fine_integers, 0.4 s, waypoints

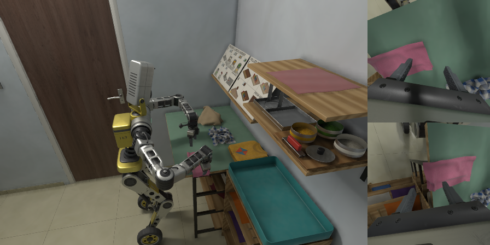R 392 -261 875, 0 38 -93, -14 92 37, 67. L 393 11 884, 1 0 -100, 50 86 0, 80. Base. Camera 158 -1208 1826, 12 84 -53, 98 -17 -5
39236,-26054,87502,-2087,30551,5962,6712,39281,1112,88397,8182,30261,-37,8024,0,0,0

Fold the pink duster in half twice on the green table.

39281,-27607,85762,-951,29695,9762,6105,39266,1094,88401,8182,30260,-33,8024,18,-3,3
